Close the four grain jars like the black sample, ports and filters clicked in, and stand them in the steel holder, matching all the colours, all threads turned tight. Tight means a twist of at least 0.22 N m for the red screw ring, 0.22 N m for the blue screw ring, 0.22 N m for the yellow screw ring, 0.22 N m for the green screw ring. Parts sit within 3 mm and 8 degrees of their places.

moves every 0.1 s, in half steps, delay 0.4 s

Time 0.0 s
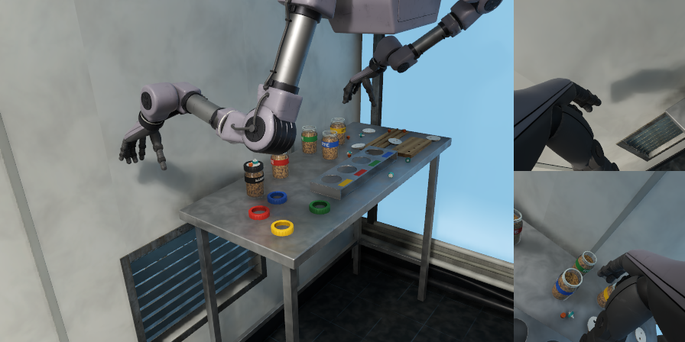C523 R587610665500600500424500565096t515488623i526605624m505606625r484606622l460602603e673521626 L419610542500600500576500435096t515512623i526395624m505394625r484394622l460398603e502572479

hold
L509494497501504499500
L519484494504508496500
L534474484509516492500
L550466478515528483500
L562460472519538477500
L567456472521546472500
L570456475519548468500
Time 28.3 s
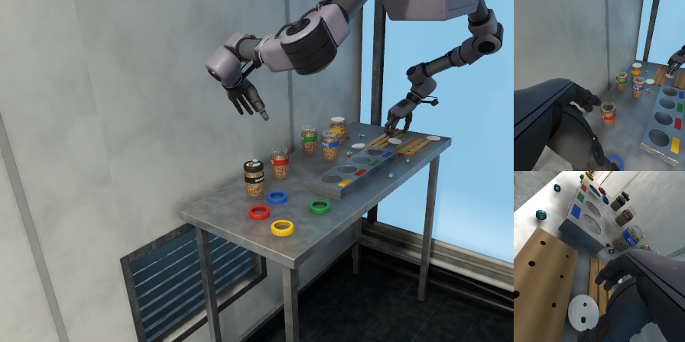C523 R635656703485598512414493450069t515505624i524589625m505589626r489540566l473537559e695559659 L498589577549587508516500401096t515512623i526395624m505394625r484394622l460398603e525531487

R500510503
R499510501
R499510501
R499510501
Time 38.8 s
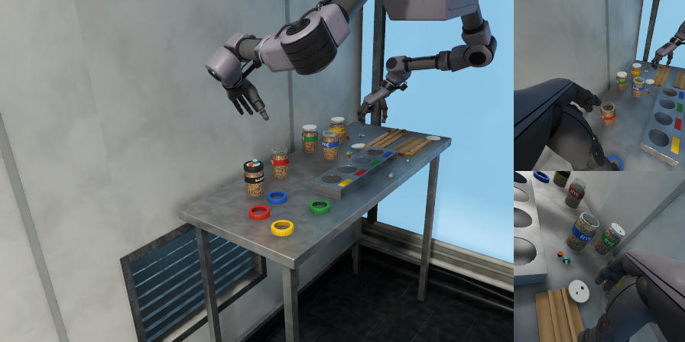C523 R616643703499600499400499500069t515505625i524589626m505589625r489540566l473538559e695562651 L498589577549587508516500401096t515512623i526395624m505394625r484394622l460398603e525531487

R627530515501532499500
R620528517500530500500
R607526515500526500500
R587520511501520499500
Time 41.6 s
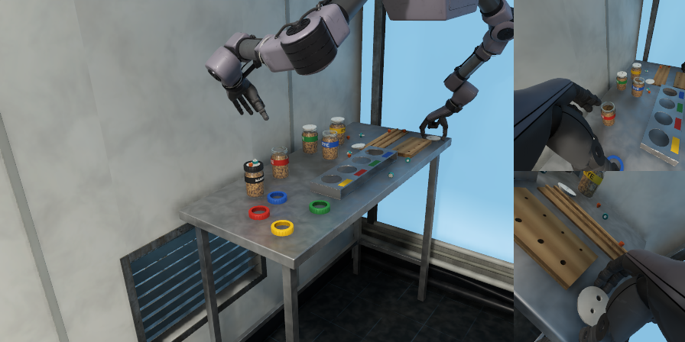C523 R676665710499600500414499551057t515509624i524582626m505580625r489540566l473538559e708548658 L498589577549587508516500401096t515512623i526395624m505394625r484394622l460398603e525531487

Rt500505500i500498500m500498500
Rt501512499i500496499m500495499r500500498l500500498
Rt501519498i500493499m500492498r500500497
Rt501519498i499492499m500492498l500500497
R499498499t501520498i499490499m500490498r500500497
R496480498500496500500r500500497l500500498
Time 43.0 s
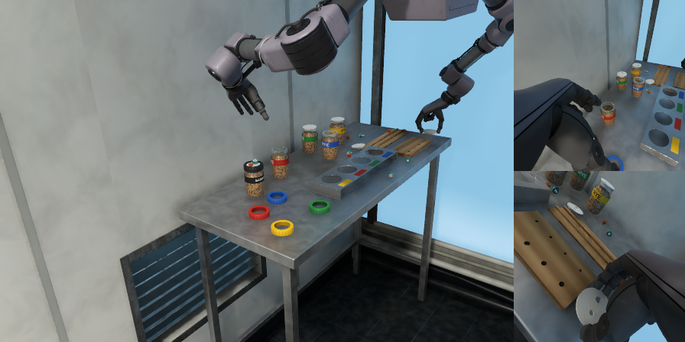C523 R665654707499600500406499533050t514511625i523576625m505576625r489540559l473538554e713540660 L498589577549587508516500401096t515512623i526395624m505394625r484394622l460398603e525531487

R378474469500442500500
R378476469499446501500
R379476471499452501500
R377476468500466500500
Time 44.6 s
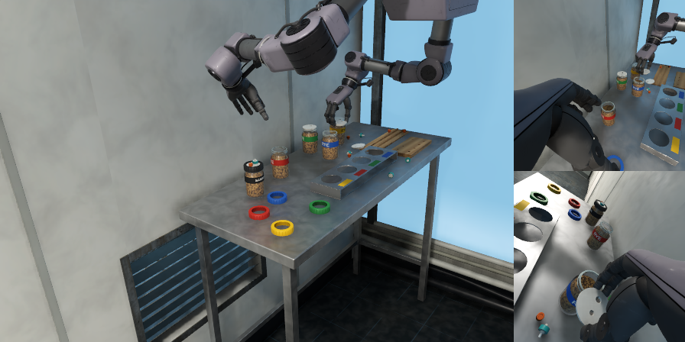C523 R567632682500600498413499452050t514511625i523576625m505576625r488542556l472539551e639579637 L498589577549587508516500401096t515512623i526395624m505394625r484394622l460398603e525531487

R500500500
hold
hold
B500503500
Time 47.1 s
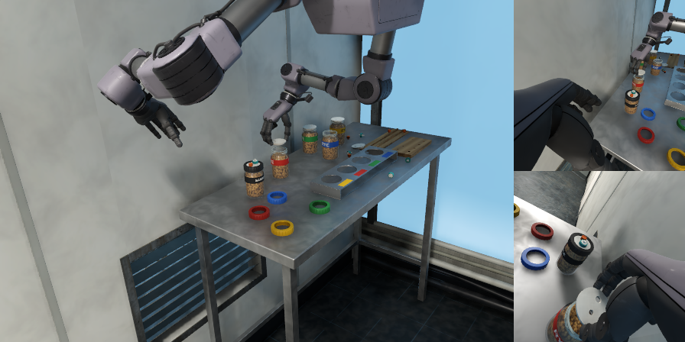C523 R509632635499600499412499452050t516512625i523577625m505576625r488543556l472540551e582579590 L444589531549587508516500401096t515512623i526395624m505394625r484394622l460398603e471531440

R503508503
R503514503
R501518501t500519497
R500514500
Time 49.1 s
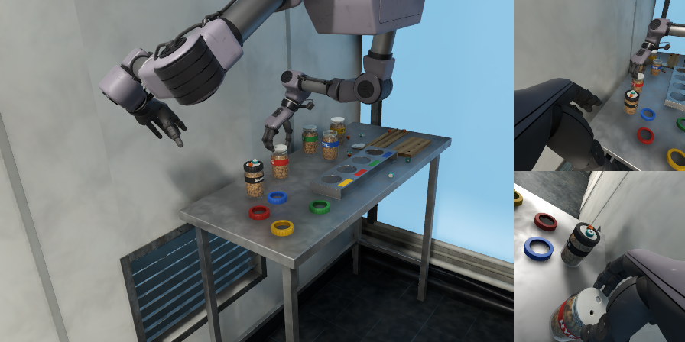C523 R510639635499600501413500451050t514512624i523576625m505576626r488543556l472540551e582579590 L444589531549587508516500401096t515512623i526395624m505394625r484394622l460398603e471531440

R500500500
R500500500
hold
hold
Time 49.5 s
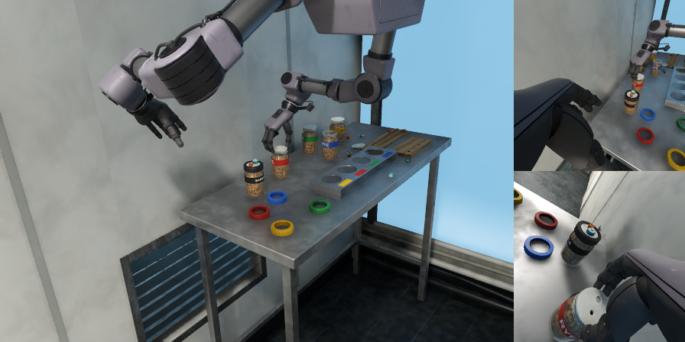C523 R510639635499600502413500451050t515511624i523576625m505575625r488543556l472540551e582579590 L444589531549587508516500401096t515512623i526395624m505394625r484394622l460398603e471531440

hold
R501500501t500517498i500493499m500493498
Rt500507500i500497500m500497500
Rt500499500i500501500m500501500
R500500500500498500500
Rt500499500i500501500
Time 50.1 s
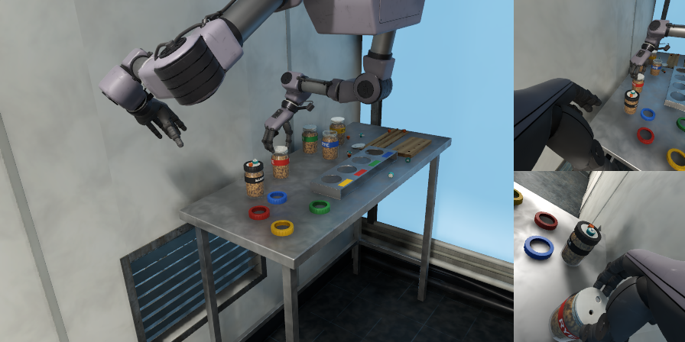C523 R510639635499600501413500451050t516511624i523576625m505575625r488543556l472540551e582579590 L444589531549587508516500401096t515512623i526395624m505394625r484394622l460398603e471531440

Rm500501500
Rt500498500i500502500m500502500
Rt500495500i501508500m500508500r500499502l500499502
Ri501509500m500509500r500499505l500499504
Rt500498500i501506500r500499505l500499504
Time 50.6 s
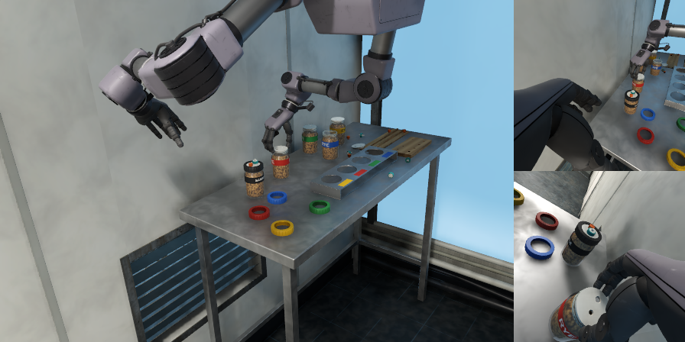C523 R510639636499600501413500450054t516509624i523578625m505577625r488543556l472540551e582579590 L444589531549587508516500401096t515512623i526395624m505394625r484394622l460398603e471531440

Rt500501500r500499505l500499505
R500494500t500499500i500503500m500504500r500499505l500499504
R501482499500502500500m500503500r500499504l500499504
R504464499503510500500r500499503l500499502
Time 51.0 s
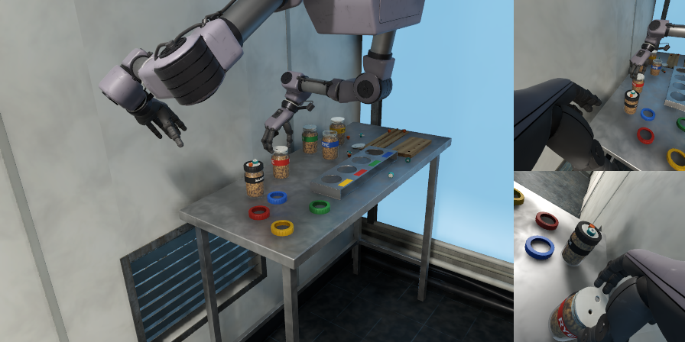C523 R510639636499600501413500450066t515505624i524586625m505585625r488542559l472539554e582579590 L444589531549587508516500401096t515512623i526395624m505394625r484394622l460398603e471531440

R508452500503522500500r500499502
R528456501501536501500
R549466506501548501500
R568488505503558500500
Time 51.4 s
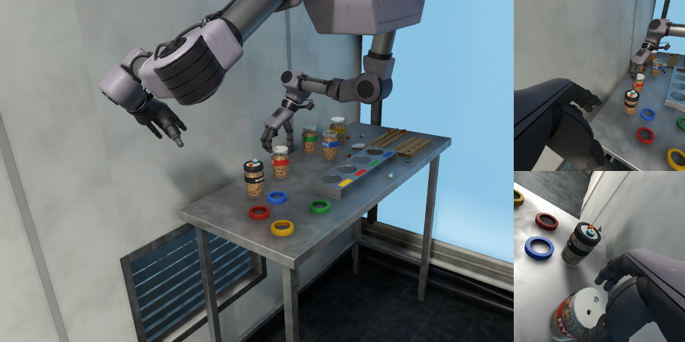C523 R510637636499600502413500451070t515504624i524589625m505589625r489541565l473538559e583579589 L444589531549587508516500401096t515512623i526395624m505394625r484394622l460398603e471531440

R573506505504566499500
R573516505504568499500
R572518507504568499500t500501500
R569520506504568499500
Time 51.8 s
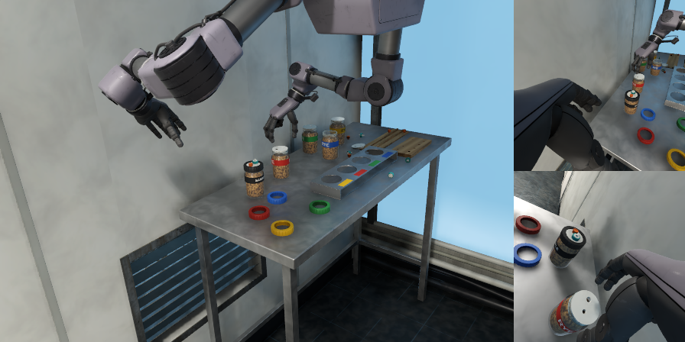C523 R517628636499600504402500478070t515504624i524589625m505589625r489540566l473538559e595579580 L444589531549587508516500401096t515512623i526395624m505394625r484394622l460398603e471531440

R566520506504568496500
R566518506504570496500
R566518506504570496500
R568520505503568494500
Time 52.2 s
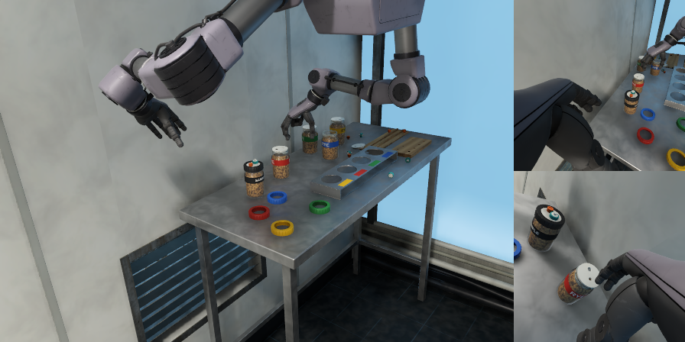C523 R533631638502600506404501526070t515504624i524589625m505589625r489540566l473538559e607577567 L444589531549587508516500401096t515512623i526395624m505394625r484394622l460398603e471531440

R566520506503568494500
R568520508503568494500
R569520509503568494500
R570520516502568493500
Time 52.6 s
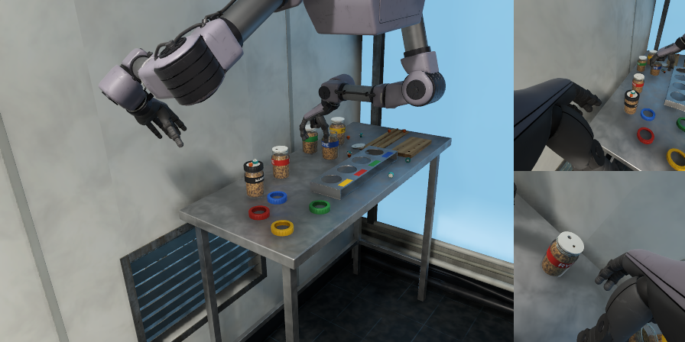C523 R547635639507600505428501570070t515504624i524589625m505589625r489540566l473538559e611573557 L444589531549587508516500401096t515512623i526395624m505394625r484394622l460398603e471531440

R570524528500568494500
R565526549500568494500
R559526571499564493500
R549528594499542496500
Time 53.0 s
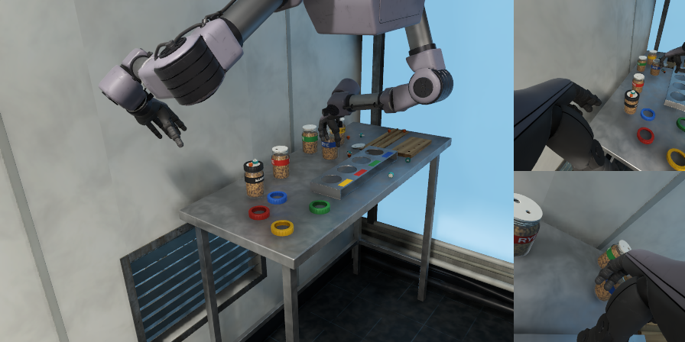C523 R561638641512599502470502595070t515504624i524589625m505589625r489540566l473538559e614572556 L444589531549587508516500401096t515512623i526395624m505394625r484394622l460398603e471531440

R546530610
R545530612
R544530615
R540528610
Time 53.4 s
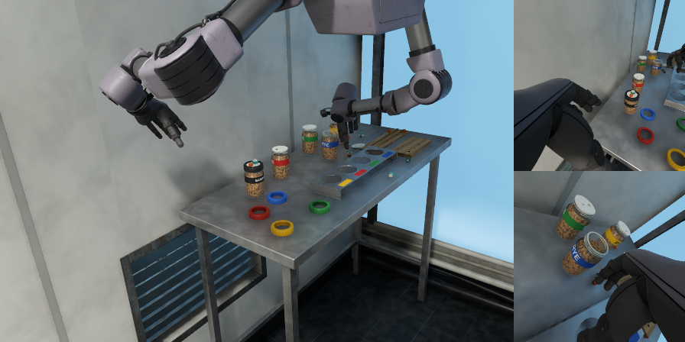C523 R574644652514599495516503599070t515504624i524589625m505589625r489540566l473538559e616575573 L444589531549587508516500401096t515512623i526395624m505394625r484394622l460398603e471531440

R540528610
R534522594
R531520580
R522516559
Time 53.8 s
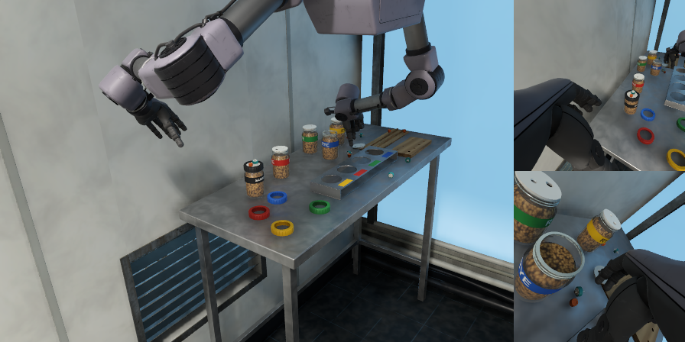C523 R584650675514599494519503598070t515504624i524589625m505589625r489540566l473538559e619575595 L444589531549587508516500401096t515512623i526395624m505394625r484394622l460398603e471531440

R514510539
R508506520
R503502509
hold
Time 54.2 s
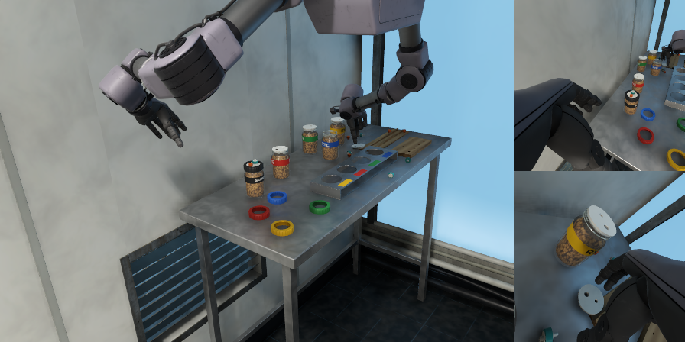C523 R591655694514599494519503598070t515504624i524589625m505589625r489540566l473538559e616573608 L444589531549587508516500401096t515512623i526395624m505394625r484394622l460398603e471531440

hold
hold
hold
R501506499
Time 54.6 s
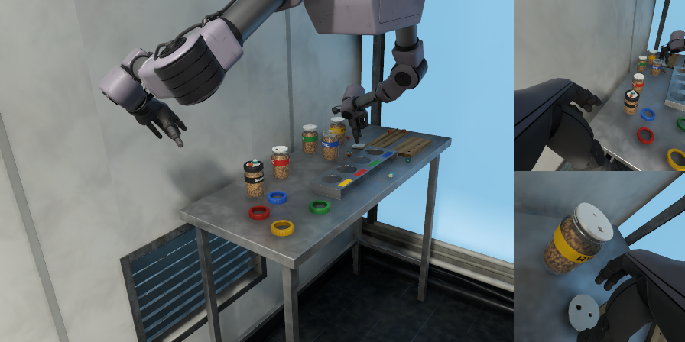C523 R592656698515599494519503598070t515504624i524589625m505589625r489540566l473538559e614573611 L444589531549587508516500401096t515512623i526395624m505394625r484394622l460398603e471531440

R501512499
R503518497
R503522497
R504526499501500499500
R504524499t500501500i500498500m500498500
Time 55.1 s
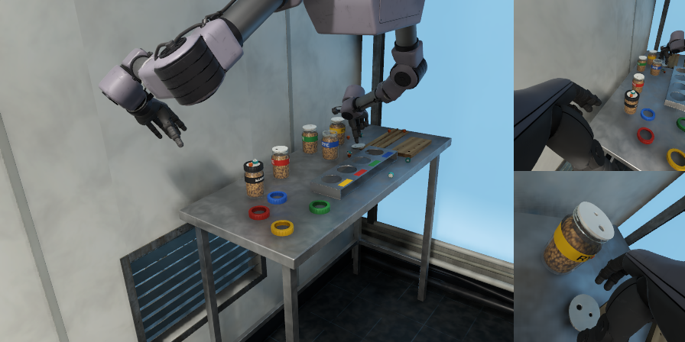C523 R592657698515599494519503598070t515504624i524589625m505589625r489540566l473538559e614573611 L444589531549587508516500401096t515512623i526395624m505394625r484394622l460398603e471531440

R503522497t500505500i500495500m500495500
R503518497
R500512497t500505500i500495500m500495500
Rt500504500i500495500m500495500
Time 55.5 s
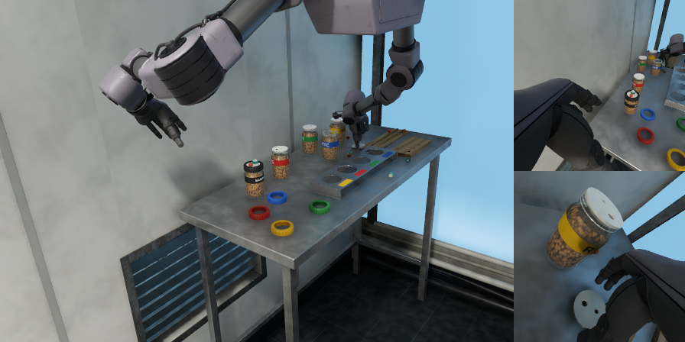C523 R593662698515599495519502598069t515505624i524589625m505589625r489540566l473538559e611573611 L444589531549587508516500401096t515512623i526395624m505394625r484394622l460398603e471531440

Rt500504500i500495500m500495500
Rt499504500i500495500m500495500
Rt499504500i500495500m500495500
Rt500499500i500495500m500500499
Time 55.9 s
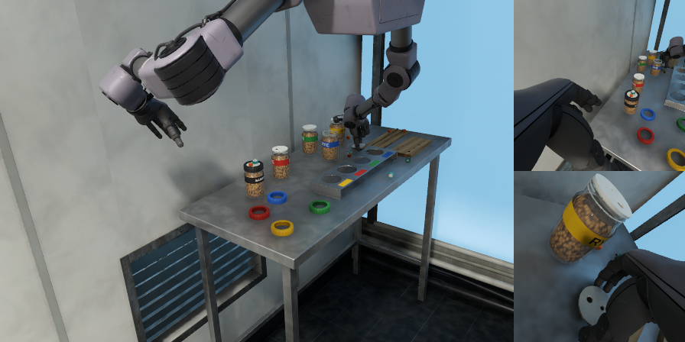C523 R593665698515599495519502598058t516510624i524583625m505583625r489540566l473538559e609574611 L444589531549587508516500401096t515512623i526395624m505394625r484394622l460398603e471531440

Rt500501500i500499500m500499500
Rt501508499i500498499m500497499r500500499l500500499
Rt501516498i500495499m500493499r500500497l500500497
Rt501519497i499492499m500491498
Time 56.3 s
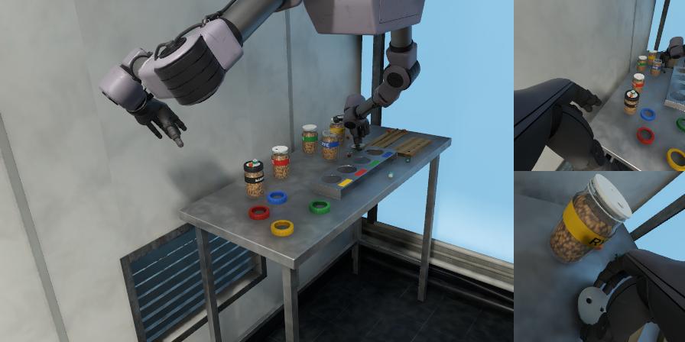C523 R593665698515599495519502598053t515511625i523579625m505579625r489540566l473538559e609574611 L444589531549587508516500401096t515512623i526395624m505394625r484394622l460398603e471531440

Rt501517498r500500497
Rt501517498i499490499m500489498r500500497l500500498
Rl500500498
R499494501m500490498r500500497l500500498
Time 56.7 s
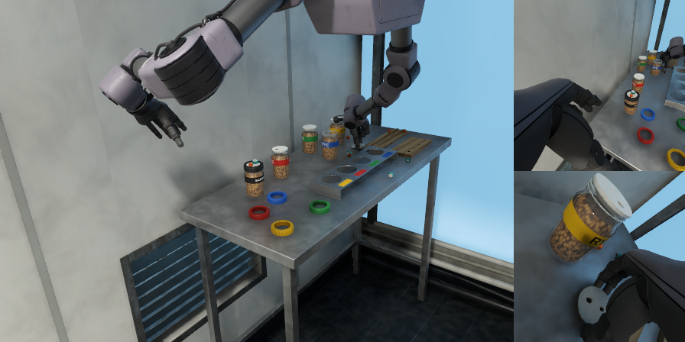C523 R593665697515599495519502598051t515514624i523579625m505579625r489540564l473538557e609574611 L444589531549587508516500401096t515512623i526395624m505394625r484394622l460398603e471531440

R499486501t501518498r500501497l500501498
R496466504
R494444505501496501500r500501498l500501498
R490416510503490506500
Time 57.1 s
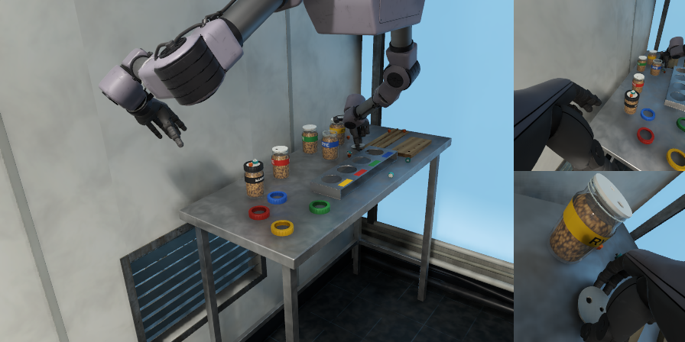C523 R593664697515599495519502598050t515513624i523578625m505578625r489540560l473538555e609574611 L444589531549587508516500401096t515512623i526395624m505394625r484394622l460398603e471531440

R486398508503486506500r500501498l500501498
R477400499501482507500
R464412485503480509500
R449444463503482509500
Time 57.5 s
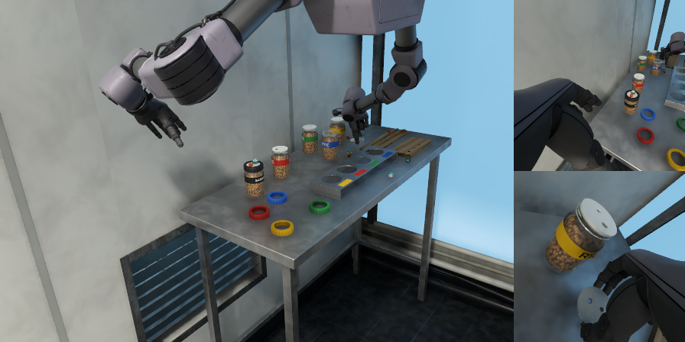C523 R592653699513599497515501599050t515513624i523578625m505578625r488541558l473539553e618572610 L444589531549587508516500401096t515512623i526395624m505394625r484394622l460398603e471531440

R431470441503482509500
R422492428501480510500
R419498422501480510500
R430502431503484509500
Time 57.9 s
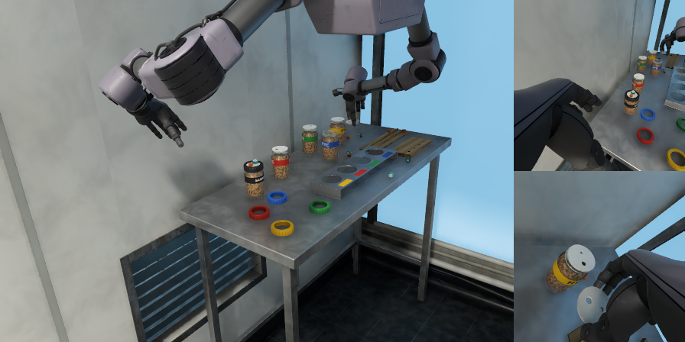C523 R584635696508600501502499600050t515513624i523578625m505578625r488542556l472540551e629568607 L444589531549587508516500401096t515512623i526395624m505394625r484394622l460398603e471531440

R440504444501486507500
R457508460
R472508476500496503500
R485506487
